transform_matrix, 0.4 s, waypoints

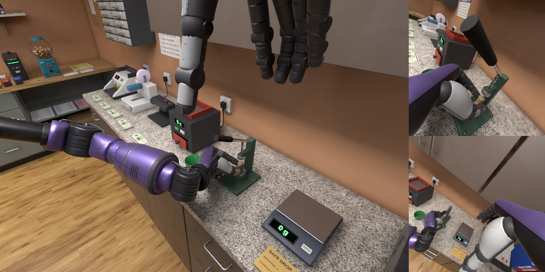R 660 -325 578, 0 0 -100, 100 0 0, 168, tips 26 -19 216, 37 182 218, 7 183 219, -22 184 213, -49 181 180. L 944 -113 81, 79 -31 -53, -34 -94 3, 8, tips 25 -55 217, 28 -100 219, 12 -79 109, -18 -75 98, -39 -73 89. Camera 407 -549 697, 52 65 -56, 76 -64 -3
right matrix: 0.001 1.000 0.001 0.660 1.000 -0.001 -0.001 -0.325 -0.001 0.001 -1.000 0.578; gripper: 0.168; thumb: 0.026 -0.019 0.216; index: 0.037 0.182 0.218; middle: 0.007 0.183 0.219; ring: -0.022 0.184 0.213; little: -0.049 0.181 0.180
left matrix: 0.505 -0.339 0.794 0.944 -0.151 -0.940 -0.306 -0.113 0.850 0.034 -0.526 0.081; gripper: 0.008; thumb: 0.025 -0.055 0.217; index: 0.028 -0.100 0.219; middle: 0.012 -0.079 0.109; ring: -0.018 -0.075 0.098; little: -0.039 -0.073 0.089

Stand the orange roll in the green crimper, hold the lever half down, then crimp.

right matrix: 0.001 1.000 0.002 0.659 1.000 -0.001 -0.001 -0.325 -0.001 0.002 -1.000 0.579
left matrix: 0.505 -0.339 0.793 0.944 -0.151 -0.940 -0.306 -0.113 0.850 0.035 -0.526 0.071; gripper: 0.000; thumb: 0.028 -0.070 0.214; index: 0.030 -0.085 0.214; middle: 0.011 -0.079 0.109; little: -0.038 -0.073 0.089
